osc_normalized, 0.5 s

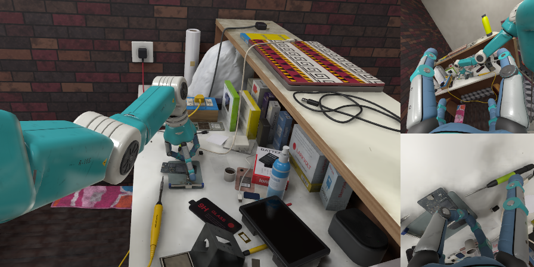R 586 -540 23, 10 -23 -97, 10 -97 24, 0, tips 0 -7 119, 88 0 115, 0 5 118, -88 0 116. L 338 61 396, 8 -99 -7, -95 -10 31, 126, tips 0 73 123, 73 0 123, 0 -73 123, -73 0 123. Camera -131 -443 528, 85 -16 -51, -14 -99 7

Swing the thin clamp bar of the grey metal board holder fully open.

[0.000, 0.001, -0.009, 0.000, 0.000, 0.000, 0.84, 0.000, -0.022, 0.020, 0.031, 0.000, -0.021, 0.000, 0.038, 0.027, -0.014, 0.000, -0.009, 0.000, 0.000, 0.000, 0.000, 0.000, 0.000, -1.00, 0.000, 0.000, 0.000, 0.000, 0.000, 0.000, 0.000, 0.000, 0.000, 0.000, 0.000, 0.000]
